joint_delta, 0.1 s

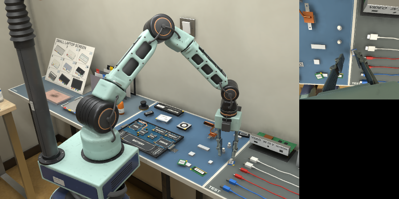R joints 13 49 -34 102 39 41 -76, 424 -313 830, 0 -1 -100, 15 -99 1, 40. Torso joints 362. Base. Camera -665 -659 1655, 75 49 -45, 52 -85 -6

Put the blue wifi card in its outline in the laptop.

R508506504493500500492500 B500500500
